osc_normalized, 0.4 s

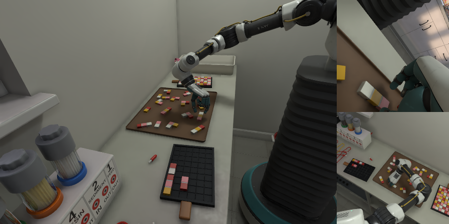R 317 -487 48, 28 13 -95, -33 94 2, 20, tips 15 22 124, 15 71 125, 6 43 74, -10 40 66, -22 39 59. Base. Camera 984 -115 526, -64 -56 -53, -62 78 -7

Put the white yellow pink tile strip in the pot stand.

[-0.009, -0.001, 0.001, 0.004, -0.017, -0.003, 0.59, 0.000, 0.000, 0.000, 0.000, 0.000, 0.000, 0.000, 0.000, 0.000, 0.000, 0.000, 0.000, 0.000, 0.000, 0.000, 0.000, 0.000, 0.000]
